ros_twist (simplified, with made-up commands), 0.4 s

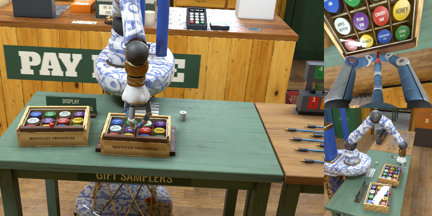R 508 82 120, 1 0 -100, 68 73 1, 9, tips 0 -12 145, 10 6 145, -11 6 145. Base. Camera 1708 170 760, -90 0 -43, -2 100 4

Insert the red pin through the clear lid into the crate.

twist: {linear: {x: 0.001, y: 0.000, z: -0.036}, angular: {x: 0.00, y: 0.00, z: 0.00}}
gripper: {position: 0.007}
thumb: {thumb_x: 0.000, thumb_y: 0.000, thumb_z: 0.000}
index: {index_x: 0.000, index_y: 0.000, index_z: 0.000}
middle: {middle_x: 0.000, middle_y: 0.000, middle_z: 0.000}
cmd_vel: {linear: {x: 0.000, y: 0.000}, angular: {z: 0.000}}
